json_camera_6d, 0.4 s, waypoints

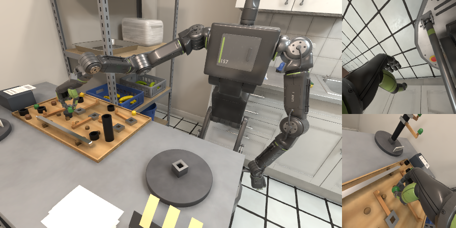R -434 -31 749, -11 85 51, -99 -10 -3, 4, tips 15 33 124, 16 60 125, 6 44 64, -9 41 57, -21 40 52. L 523 402 1089, 41 7 91, -7 -99 11, 50, tips 15 -14 125, 21 -79 126, 4 -80 125, -12 -80 122, -28 -82 109. Base. Camera 1327, 7 -86 -51
{"right": {"position": [-0.434, -0.031, 0.749], "rotation": [-0.023, 0.515, -0.857, -0.994, -0.103, -0.035], "gripper": 0.004, "thumb": [0.015, 0.033, 0.124], "index": [0.016, 0.060, 0.125], "middle": [0.006, 0.044, 0.064], "ring": [-0.009, 0.041, 0.057], "little": [-0.021, 0.040, 0.052]}, "left": {"position": [0.523, 0.402, 1.089], "rotation": [-0.908, 0.111, 0.403, -0.074, -0.991, 0.107], "gripper": 0.050, "thumb": [0.015, -0.014, 0.125], "index": [0.021, -0.079, 0.126], "middle": [0.004, -0.080, 0.125], "ring": [-0.012, -0.080, 0.122], "little": [-0.028, -0.082, 0.109]}, "base": [0.000, 0.000, 0.000]}

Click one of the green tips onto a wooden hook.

{"right": {"position": [-0.352, -0.068, 0.782], "rotation": [-0.023, 0.517, -0.856, -0.995, -0.095, -0.031], "gripper": 0.000, "thumb": [0.020, 0.068, 0.107], "index": [0.023, 0.027, 0.107], "middle": [0.006, 0.045, 0.063], "ring": [-0.010, 0.042, 0.057], "little": [-0.022, 0.042, 0.051]}, "left": {"position": [0.523, 0.402, 1.089], "rotation": [-0.908, 0.112, 0.404, -0.074, -0.991, 0.108], "gripper": 0.050, "thumb": [0.015, -0.014, 0.124], "index": [0.021, -0.079, 0.126], "middle": [0.004, -0.079, 0.125], "ring": [-0.012, -0.079, 0.122], "little": [-0.028, -0.082, 0.109]}, "base": [0.000, 0.000, 0.000]}
